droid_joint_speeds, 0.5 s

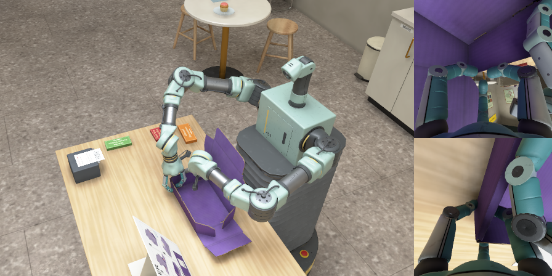R joints 111 21 -128 89 -78 70 139, 519 -112 831, -9 11 -99, 29 95 8, 20, tips 0 -19 150, 4 2 143, -25 18 147. L joints 87 16 -87 95 -85 75 39, 409 -107 885, -33 -55 -77, 94 -27 -21, 21, tips 0 16 130, 17 -9 133, -17 -10 133. Torso joints 256. Base. Camera 1046 907 2127, -41 -62 -67, -85 52 4

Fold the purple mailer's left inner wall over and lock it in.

[0.00, 0.00, 0.00, 0.01, 0.00, 0.00, 0.01, 0.98, 0.000, 0.002, -0.001, -0.003, -0.003, -0.004, 0.013, -0.001, 0.001, 0.09, -0.01, 0.05, 0.01, 0.04, 0.06, 0.03, 0.83, 0.000, 0.005, 0.004, 0.000, 0.000, 0.000, 0.000, 0.000, 0.000, 0.000, 0.000, 0.000, 0.000]
